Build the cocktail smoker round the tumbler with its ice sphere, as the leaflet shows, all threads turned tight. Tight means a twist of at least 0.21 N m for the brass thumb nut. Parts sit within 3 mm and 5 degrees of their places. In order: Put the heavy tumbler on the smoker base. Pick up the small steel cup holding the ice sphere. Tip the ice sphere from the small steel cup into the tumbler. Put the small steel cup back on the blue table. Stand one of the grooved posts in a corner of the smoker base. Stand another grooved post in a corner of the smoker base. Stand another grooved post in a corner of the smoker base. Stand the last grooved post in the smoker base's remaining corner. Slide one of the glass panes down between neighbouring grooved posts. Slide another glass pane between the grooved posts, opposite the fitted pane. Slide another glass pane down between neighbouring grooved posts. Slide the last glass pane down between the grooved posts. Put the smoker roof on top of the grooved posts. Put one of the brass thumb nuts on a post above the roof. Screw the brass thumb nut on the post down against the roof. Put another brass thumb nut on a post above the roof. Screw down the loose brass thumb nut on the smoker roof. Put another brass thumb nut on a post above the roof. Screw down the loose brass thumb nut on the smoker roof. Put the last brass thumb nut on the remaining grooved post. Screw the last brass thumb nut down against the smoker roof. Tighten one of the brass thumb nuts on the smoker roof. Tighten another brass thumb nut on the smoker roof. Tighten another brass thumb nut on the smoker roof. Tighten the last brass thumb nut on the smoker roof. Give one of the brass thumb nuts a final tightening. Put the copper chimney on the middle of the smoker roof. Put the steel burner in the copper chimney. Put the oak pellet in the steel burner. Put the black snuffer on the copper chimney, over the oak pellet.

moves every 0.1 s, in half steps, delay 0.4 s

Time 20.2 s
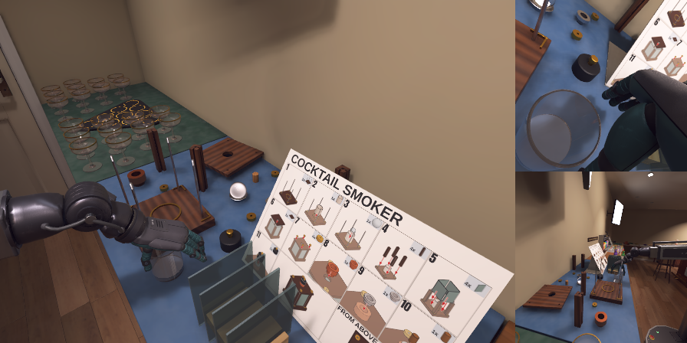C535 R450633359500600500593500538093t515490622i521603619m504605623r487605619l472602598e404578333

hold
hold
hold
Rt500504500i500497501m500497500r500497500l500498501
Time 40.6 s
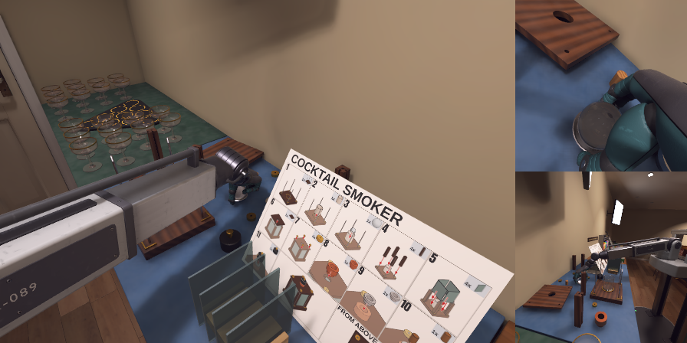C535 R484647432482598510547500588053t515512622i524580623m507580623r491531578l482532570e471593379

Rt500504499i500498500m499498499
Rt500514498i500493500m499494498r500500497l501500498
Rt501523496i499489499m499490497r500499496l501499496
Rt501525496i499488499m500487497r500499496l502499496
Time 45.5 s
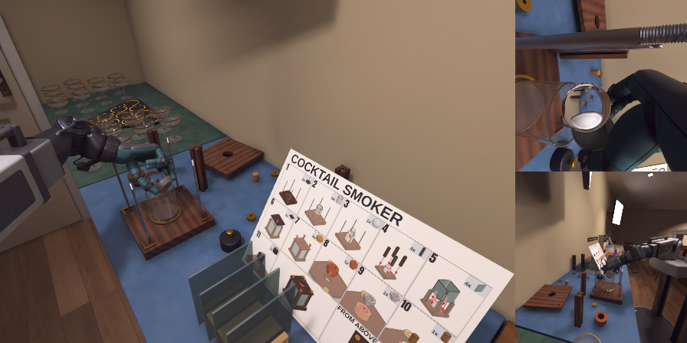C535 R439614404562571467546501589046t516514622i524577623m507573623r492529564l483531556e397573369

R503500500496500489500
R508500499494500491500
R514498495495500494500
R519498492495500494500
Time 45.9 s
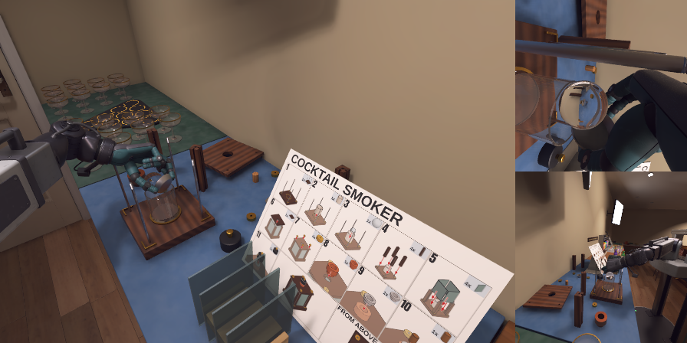C535 R438613404570562464546501589046t515514622i524577623m507573623r492529564l483531556e394576371

R519496492498500493500
R516494492498500496500
R512494494500500503500
R507496498506500509500
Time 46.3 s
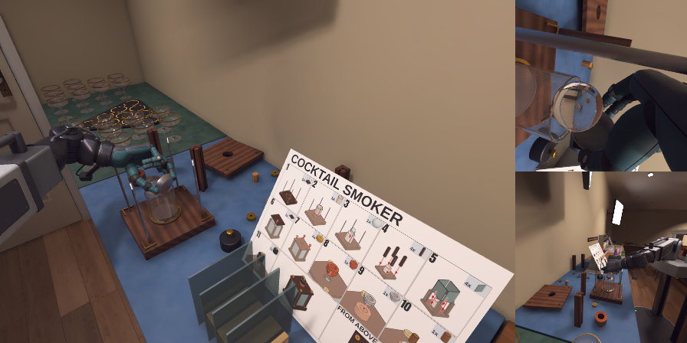C535 R440613403573556461546501589046t515514622i524577623m507573623r492529564l483531556e394578372

R507496498508502516500
R510496497511500521500
R510494497513500525500
R511496496514500528500
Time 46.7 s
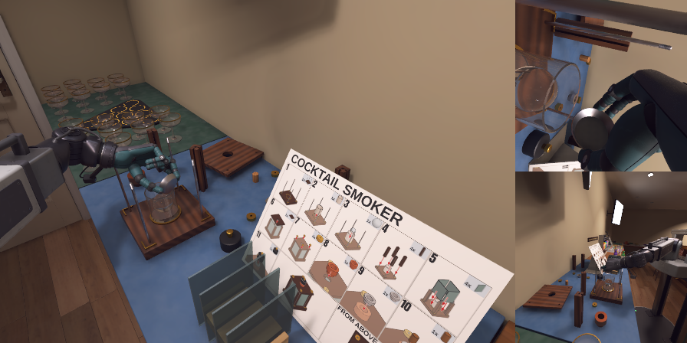C535 R443612402574555461546501589046t515514622i524577623m507573623r492529564l483531556e396577370

R511496496515500529500
R511496496515500529500
R511494496515500529500
R512496494515500529500
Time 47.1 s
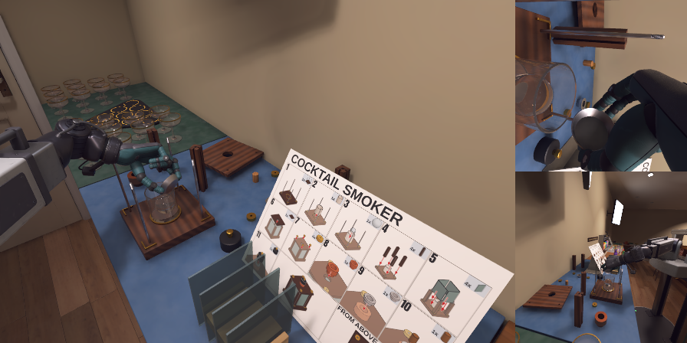C535 R443612401563570466546501589046t515514622i524577623m507573623r492529564l483531556e402570366

R511496496515500529500
R511496496515500526500
R510498497511500521500
R510498497508500516500
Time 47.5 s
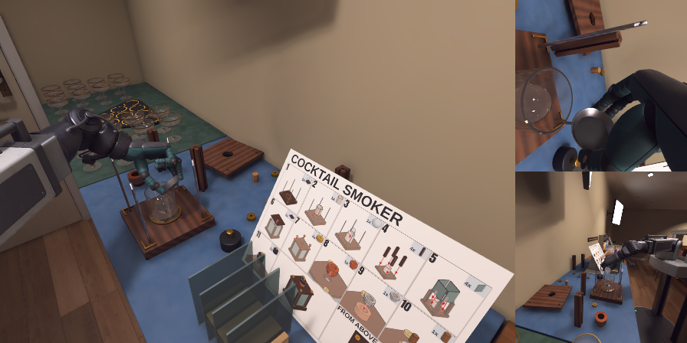C535 R445611400546585475546501589046t515514622i524577623m507573623r492529564l483531556e410565361

hold
R503500500500500503500t503524494i497485498
R503500500
hold
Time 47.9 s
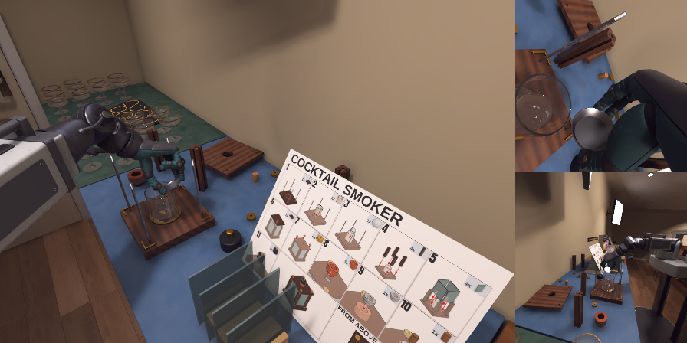C535 R446611400530594484546501589046t515514622i524577623m507573623r492529564l483531556e417562357

hold
hold
R503476500
R503450500t500524494
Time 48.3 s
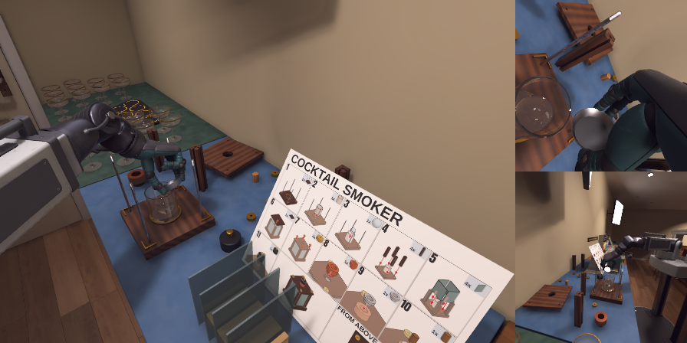C535 R446611400527595485546501589046t517514622i523577623m507573623r492529564l483531556e418562357

R503426500
R504410501502500501500
R516404509502500504500
R530410520504500511500
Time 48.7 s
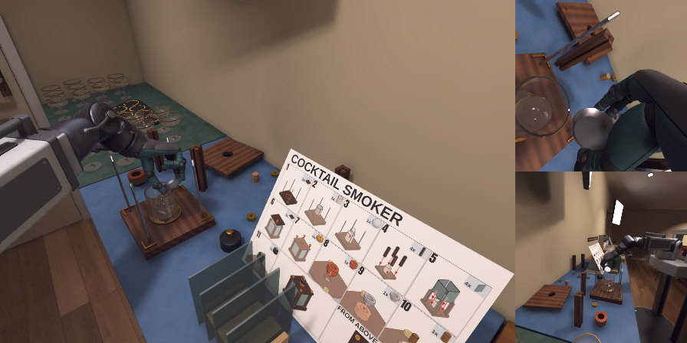C535 R446607400527595485546501589046t517514622i523577623m507573623r492529564l483531556e418558357

R557450541510500517500
R579494558513502525500
R589522568515502529500
R588534566517500528500
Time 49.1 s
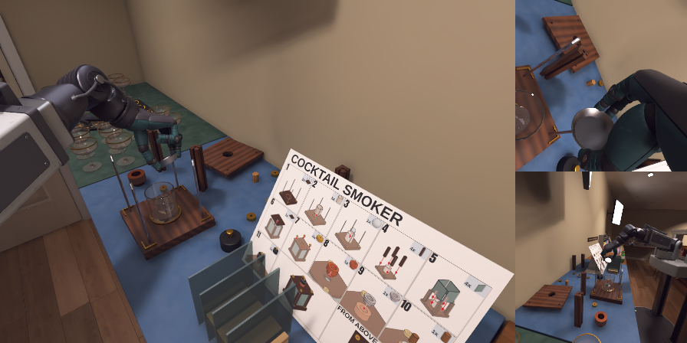C535 R447588401525596486546501589046t516515622i523577623m507573623r492529564l483531556e421541358

R589538565517500528500
R586540563517502528500
R581554559516502525500
R570570550514502521500t500523494m500489497
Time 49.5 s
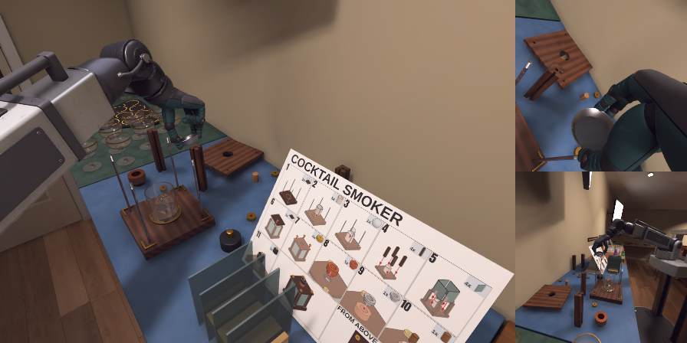C535 R463587414506600495546501589046t516515622i523577623m507573623r492529564l483531556e444542368

R547588533509502514500
R527604518507500508500
R510612507
R503612502
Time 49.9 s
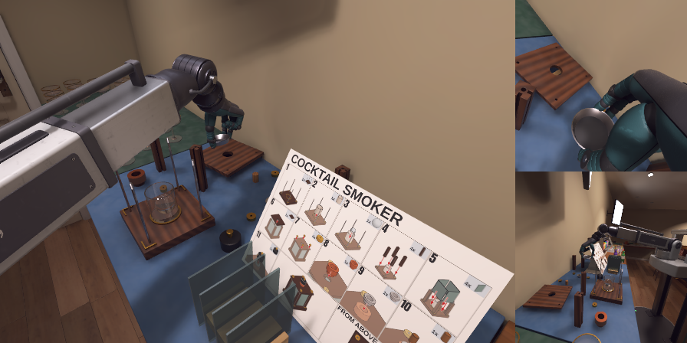C535 R479598428487599506547501588046t516515622i523577623m507573623r492529564l483531556e466552377

R501608498
R501604498
R503592500
R502574501
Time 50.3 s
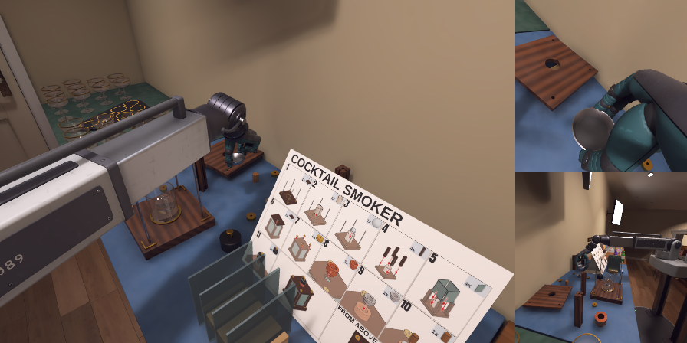C535 R484620432482598510547500588046t515515622i523577623m507574623r492529564l483531556e470572379

R501552498
R501532498
R501514498
hold
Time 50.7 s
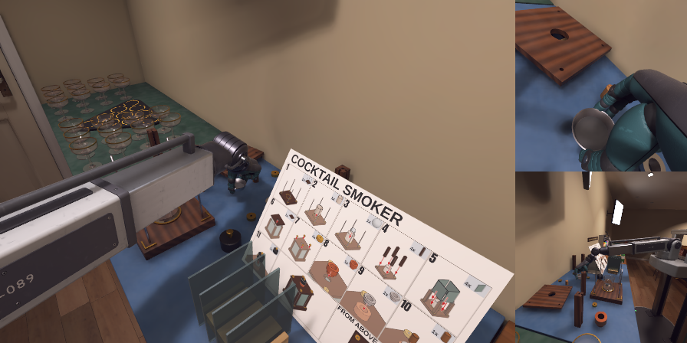C535 R484641432482598510547500588046t515515622i523577623m507574623r492529564l483531556e470589379

R502500501499500502500
hold
hold
Rt501518496i499489499m500492498
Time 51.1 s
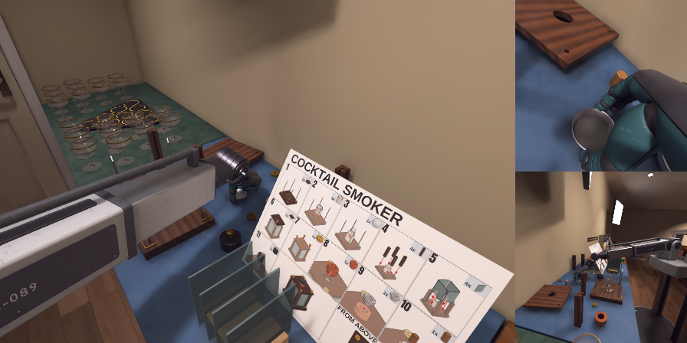C535 R484647431482598510547499588046t515515622i523577623m507573623r492529564l483531556e470593379

Rt500506499i500496499m500497499r500500499
Rt500499500i500501500m500501500r500500501l500500501
Rr499500500l499500500
Rt500499500i499501500m500501500r500500499l500500499
Rm500501500r500500499l501500500
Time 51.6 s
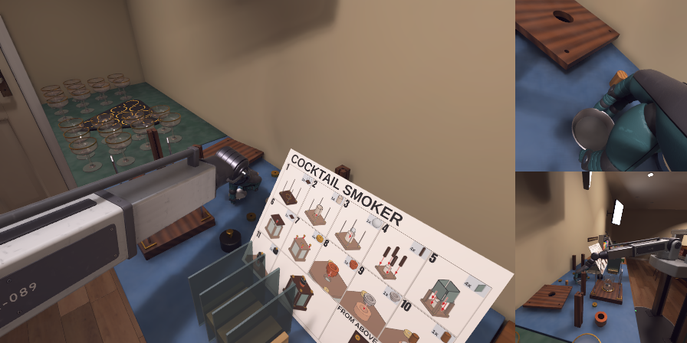C535 R484647432482598510547500588046t515515622i524578623m507574623r492529564l483531556e471593380

Rt500497500i500503500m500503500l501500500
Rt500494499i500506500m500510500r500500503l500499504
Rt500491499i500508500m500516500l500500508
Rt500494499i500507500m500517499r499501509l500500506
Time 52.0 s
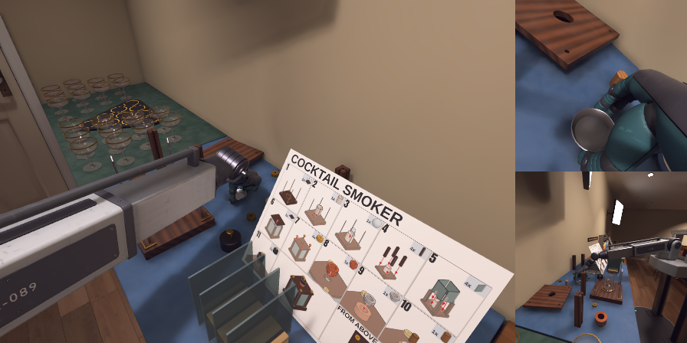C535 R484647432481598510547500588050t515512622i523579623m507575623r492529564l483531556e471593380

Rt500499500m499511499l500501509
R501500498i501502500m500501500r499501504l500501505
R501498498m500496500r500501503l500501504
R501488498m500496501r500501503l500501502
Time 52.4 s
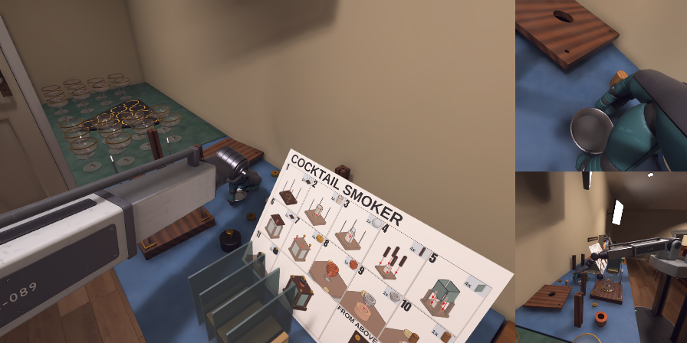C535 R484647432481598510547500588069t515504622i523587623m507590623r492529569l482531562e471593380

R503474500r500501503l500501502
R503466500l500501502
R500466500l500500503
R500478500r500500501l500500503
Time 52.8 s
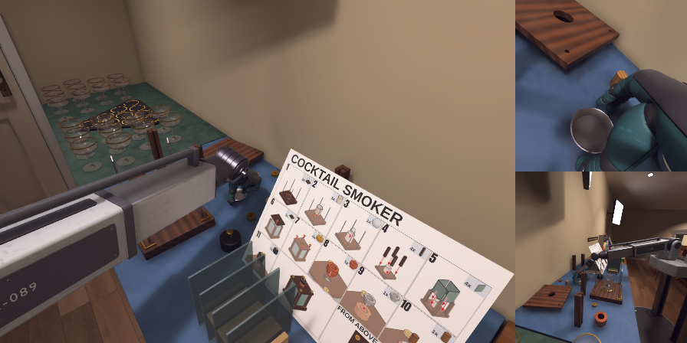C535 R484646431481598510547500588069t515506622i524589623m506590622r491531575l482532567e471592379

Rl500500502
hold
hold
R503478500t500503500i500495500m500497500
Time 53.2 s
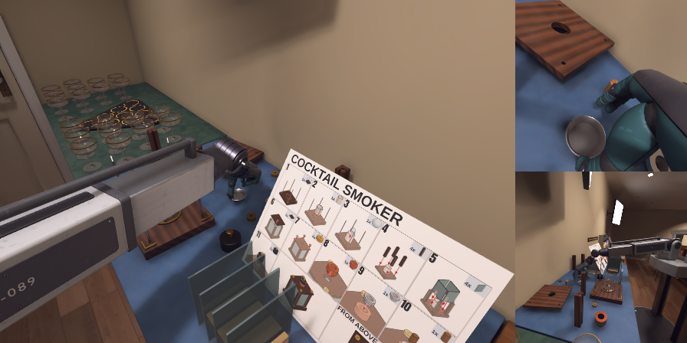C535 R484640432481598510547500588068t515506622i524589623m506590623r491531578l482532570e470586379

R499452502t500506500i500494500m500493500
R486428505500498497500t500509500i500494500m500490500
R472416511496494495500t500503500i500494500m500495500
R450418520496490492500t500501500m500495500
R431426528496488489500t500499500m500498500
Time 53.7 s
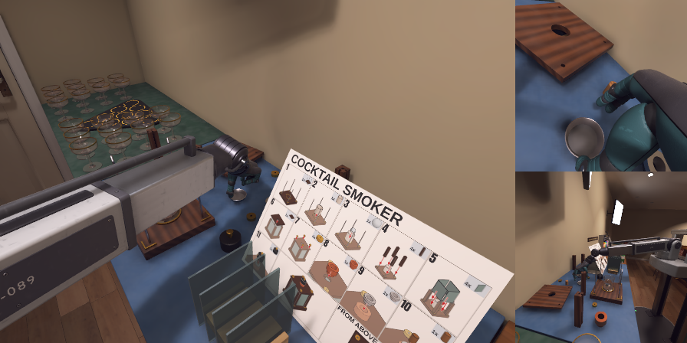C535 R484637432481598510547500588065t515507622i524586623m506588623r491531579l482532570e470582379

R424430530494486488500t500502500
R423432532492486487500t500504500
R426436532495486486500t500502500i500498500m500498499r500500499
R432444526496488489500t501507499i499495500m500495499r500499497l501500498
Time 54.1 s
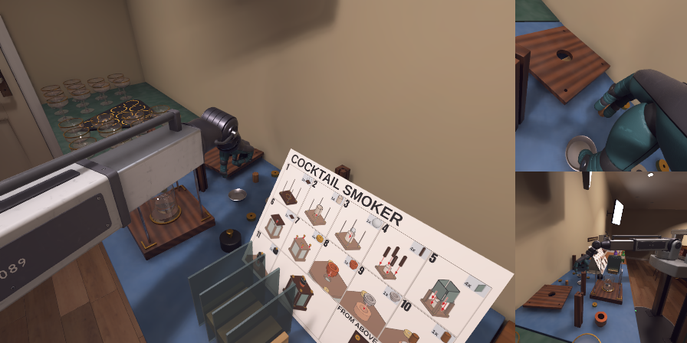C535 R475620435486599507542500591053t515512622i524580623m506580623r491531579l482532570e460567383

R447464520496490492500t500501500i499500500m500500499r500500499l500500501
R464486515498492493500i500502500m500502500
R484496508
hold
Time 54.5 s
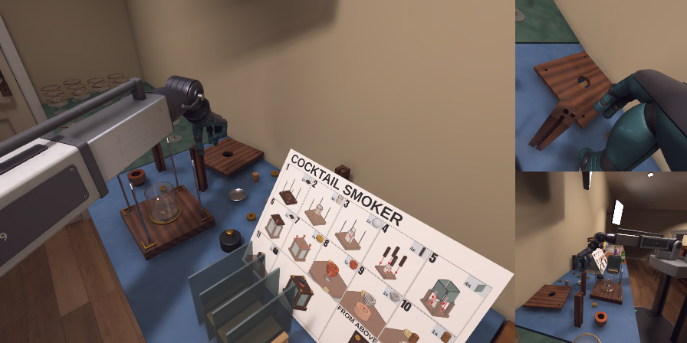C535 R459605441496600501533500594048t515515622i524578623m506578623r491531578l482532570e445554390

R503500500
hold
R502502501
R503516500500506500500
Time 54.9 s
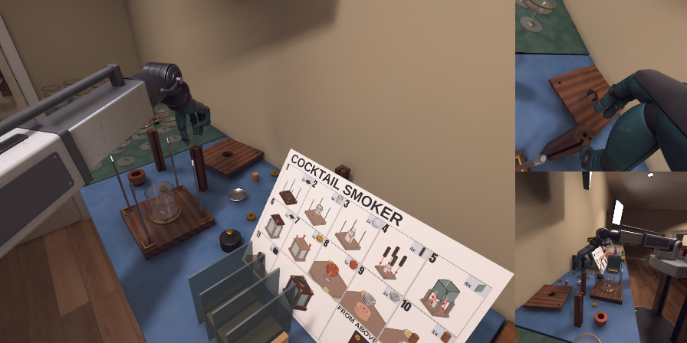C535 R452602444500600500529500596048t515516622i524579623m506579622r491531578l482532570e440553392

R506534499500512500500
R506546499
R503550500
R503542500
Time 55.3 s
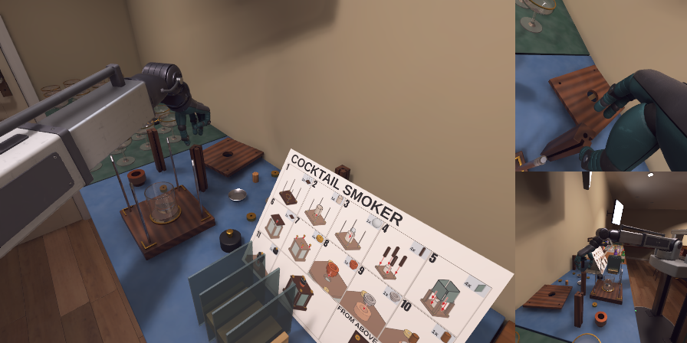C535 R452603444500600500530500595048t515516622i524579623m506579622r491531578l482532570e440554393

R503530500
R503514500
hold
hold
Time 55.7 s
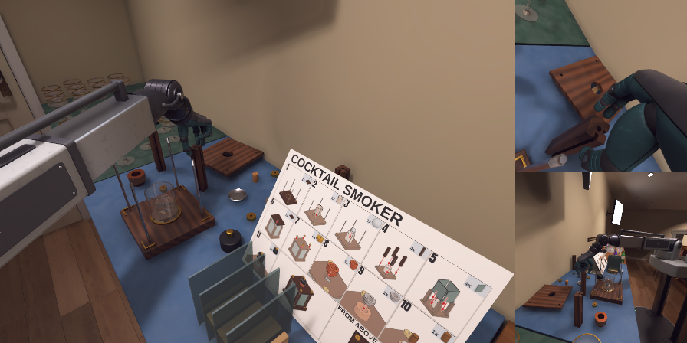C535 R452613444500600500534500594048t515516622i524579623m506579622r491531578l482532570e439562393

hold
R503500500
Rt500503500i500496500m500497500
Rt500505500i500495500m500496500
Ri500495500m500496500
Ri500495500m500496500
Rt500503500i500495500m500496500
Rt500503500i500495500m500496500
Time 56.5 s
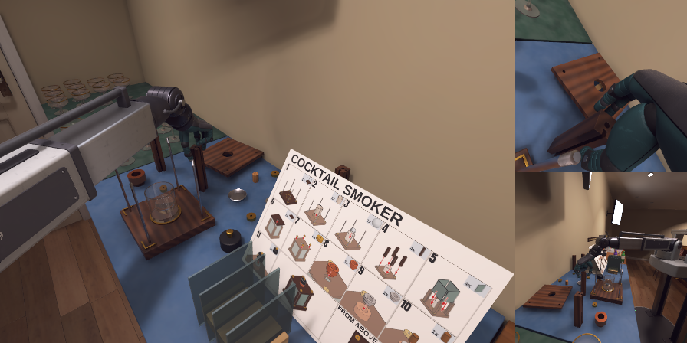C535 R452615444500600500534500594046t515517622i524578623m506578622r491531578l482532570e439564393

Rt500504500i500495500m500496500
Rt500504500i500495500m500496500
Rt500504500i500495500m500496500
Rt500504500i500495500m500496500
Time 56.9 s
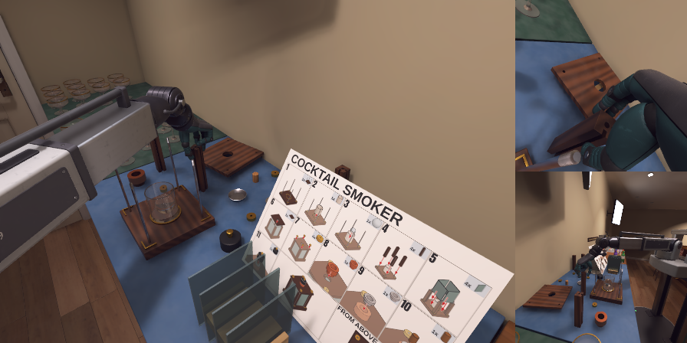C535 R452615444500600500534500594036t515521622i524571623m506573622r491531578l482532570e439564393

Rt499500500i500499500m500496501
Rm500496501
Rt500502500i500499500m500501500
Rt501513497i499492499m500497498r500500498l501500499
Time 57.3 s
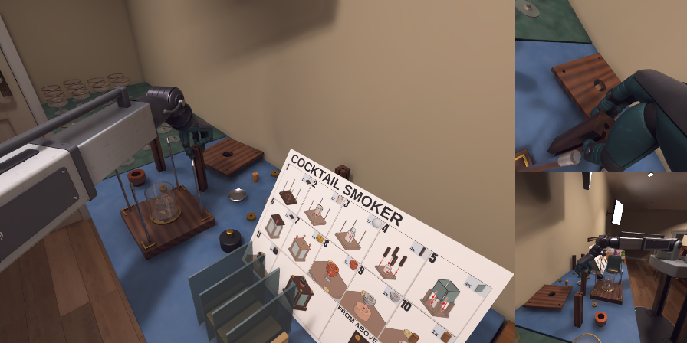C535 R452615444500600500534500594027t515525622i524566623m506568622r491531578l482532570e439564393

Rt503523492i498487497m500492496r500499496l502499497
Rt504529489i498484496m499487495l502499496
R503488500t504527489m499487495r500499496l502499496
R501466498t504527489i498483495r500499496l502499496
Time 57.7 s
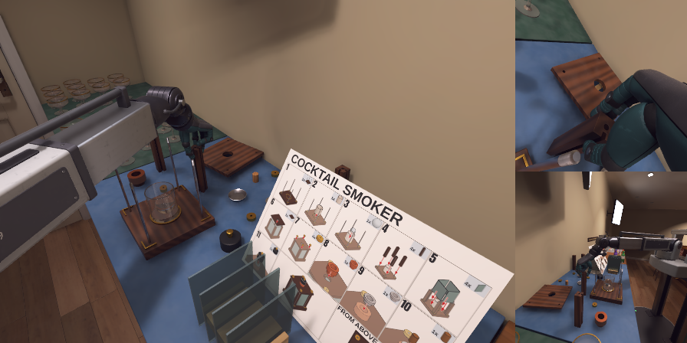C535 R452615444500600500534500594026t515525622i524566623m506566623r491531578l482532570e439564393

R502440494500502500500t503520493i498487497m500492497r500499496l501499496
R500418487500506500500i498488497r500499496l501499496
R493412470499512502500t503521493i498487497r500499496l501500497
R487418445500522500500t503524491i497485496m500490496r500499496l501500497
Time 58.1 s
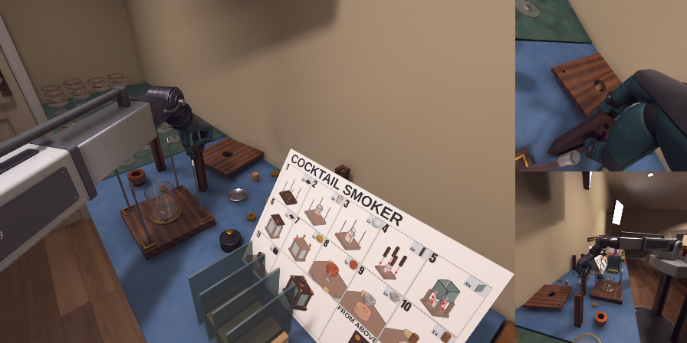C535 R452614444500600500534500594022t515527622i524564623m506565622r492530574l483531566e439561393

R482430424500530500500t503526490i497484496m500489496r500499496
R478442413500534500500t504528489r500499496l500501498
R476448409499538502500r500500496
R477450405499538502500r500500496l500501499
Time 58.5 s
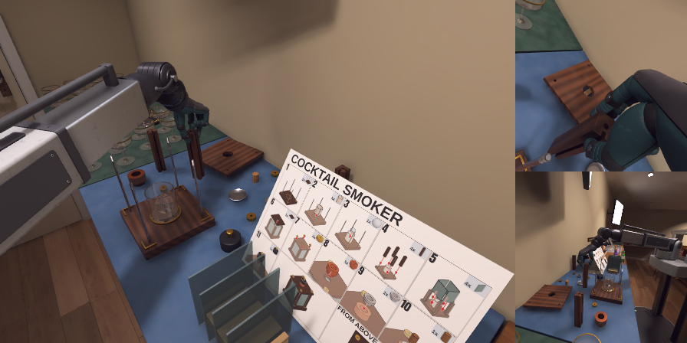C535 R451596440500600499540501592022t515527622i524564623m506565622r492529570l484530561e435546387

R479458409500536500500
R480472414498534499500
R486496436497528500500
R493526467r500501497l501500500
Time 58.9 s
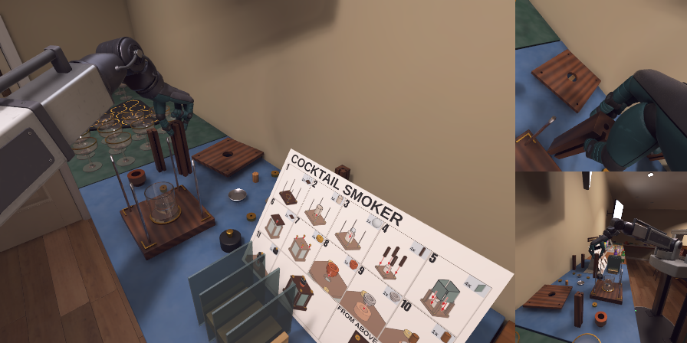C535 R446583421500600500563500578022t515527622i524564623m507564622r492528567l483530558e425537370

R501534488499506502500
R504518498
hold
R503500500
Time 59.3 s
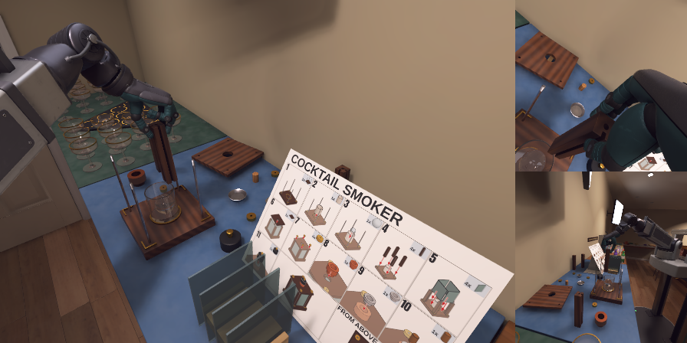C535 R441580405500600500578500562022t515527622i524564623m507564622r492528565l483531557e417537360

hold
hold
hold
hold
R504500498
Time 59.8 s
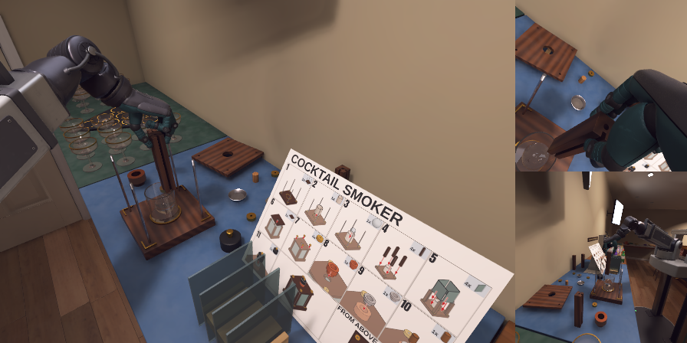C535 R441583404499600500579500561022t515527622i524564623m507564622r492529564l483531557e417538360

hold
R504500501
hold
R500500500
R489500502t505529488m499489496
R478502503
R479512504
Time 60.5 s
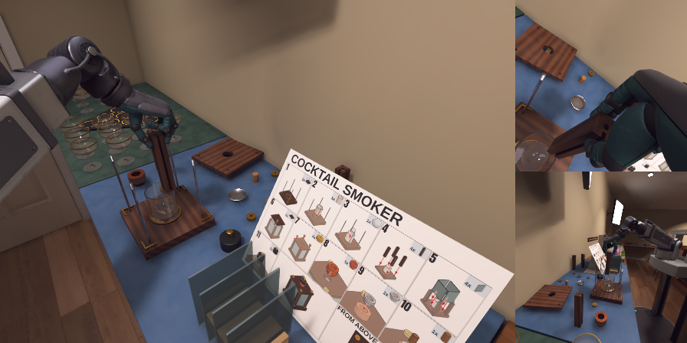C535 R442583404499600500579500561022t515527622i524564623m507564622r492529564l483531557e418539360

R488522503
R496524502
R500518500
R503508500
